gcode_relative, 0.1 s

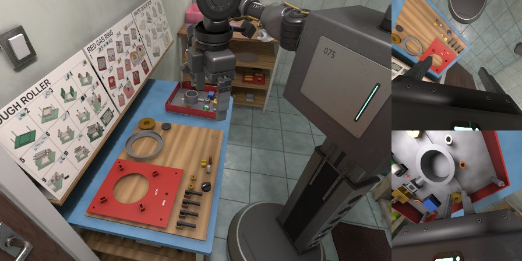R 250 -732 78, -1 0 -100, 57 -82 -1, 23. L 454 -48 487, 0 0 -100, 0 100 0, 110. Base. Camera 621 331 779, -24 -69 -69, -94 33 0

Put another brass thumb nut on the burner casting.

T1 G91 G1 X0.0 Y-0.3 Z-4.1 A0.0 B0.0 C0.0 S0.4
